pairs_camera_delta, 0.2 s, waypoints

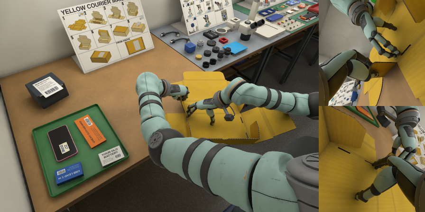R 162 50 832, -1 69 73, -90 -33 29, 81, tips 15 -6 103, 18 90 104, 4 90 105. L 91 -31 860, 21 32 92, -95 30 11, 0, tips 13 -34 104, 18 -42 104, 3 -44 105. Base. Camera 647, 0 -69 -72

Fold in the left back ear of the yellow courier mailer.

R: position x=+0 y=-10 z=-9 rotation rx=-0.6 ry=+0.7 rz=-0.4 grip=-1 thumb thumb_x=+0 thumb_y=-1 thumb_z=+1 index index_x=+0 index_y=+0 index_z=+0 middle middle_x=-1 middle_y=-3 middle_z=+1 | L: position x=-4 y=-2 z=+2 rotation rx=-0.4 ry=-0.9 rz=-0.5 thumb thumb_x=+8 thumb_y=-37 thumb_z=-25 index index_x=-3 index_y=+19 index_z=-11 middle middle_x=+2 middle_y=+17 middle_z=-10 | base forward=+0 left=+0 turn_left=+0.0
